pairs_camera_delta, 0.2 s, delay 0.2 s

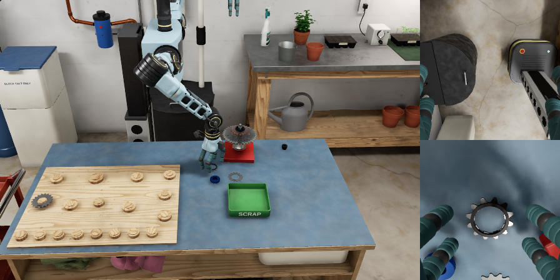R 10 95 1624, 0 82 57, 59 -46 66, 66, tips 19 -41 131, 19 41 131, -19 41 131, -19 -41 132. L 127 -712 2134, 0 82 57, 0 57 -82, 112, tips 19 66 131, 19 -66 131, -19 -66 131, -19 66 131. Base. Camera 1031, 0 -82 -57

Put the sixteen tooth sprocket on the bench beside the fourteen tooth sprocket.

R: position x=+6 y=-72 z=-44 rotation rx=+0.0 ry=-8.4 rz=-5.8 grip=+1 thumb thumb_x=+0 thumb_y=+0 thumb_z=+0 index index_x=+0 index_y=+1 index_z=+0 middle middle_x=+0 middle_y=+1 middle_z=+0 ring ring_x=+0 ring_y=-1 ring_z=+0 | L: position x=+0 y=+0 z=+0 rotation rx=+0.0 ry=+0.0 rz=+0.0
